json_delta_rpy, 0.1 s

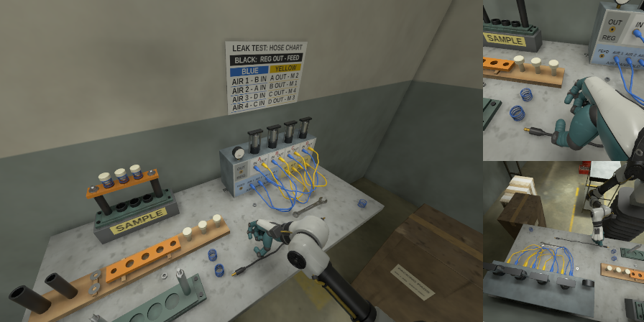R 375 -197 931, 2 54 -84, 100 -2 1, 18, tips 17 24 106, 17 70 108, 6 44 74, -10 40 66, -21 39 59. Base. Head -22 33. Camera 81 -38 1500, 77 -31 -56, -38 -93 0

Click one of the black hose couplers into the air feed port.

{"arm": {"position": {"x": -4.9, "y": 2.3, "z": -7.7}, "rotation": {"roll": -0.1, "pitch": 0.1, "yaw": 1.0}}}
